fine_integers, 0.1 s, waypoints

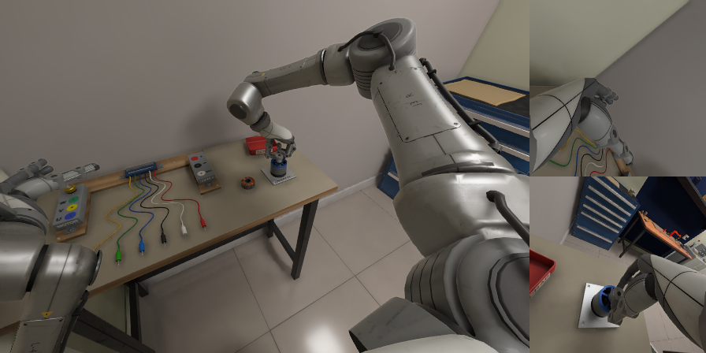R 633 -351 74, 0 0 -100, -38 -93 0, 10, tips 17 32 122, 18 70 123, 7 47 69, -11 45 61. L 616 171 238, 81 -58 -8, -57 -81 15, 104, tips 9 10 133, 25 -112 135, 7 -113 135, -11 -113 131. Base. Head -27 41. Camera 131 -39 509, 67 -34 -66, -45 -89 0
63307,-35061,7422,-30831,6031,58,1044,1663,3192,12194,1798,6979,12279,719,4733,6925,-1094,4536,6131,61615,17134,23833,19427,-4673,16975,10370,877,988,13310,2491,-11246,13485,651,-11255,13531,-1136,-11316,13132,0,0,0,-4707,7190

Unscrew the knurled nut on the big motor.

63185,-35098,7517,-30567,-7390,3,0,1663,3901,12010,1856,6296,12103,719,4831,6823,-1092,4547,6099,61604,17062,23856,19427,-4668,16982,10370,878,986,13311,2492,-11248,13484,651,-11251,13532,-1136,-11315,13132,-16,3,0,-4604,7139
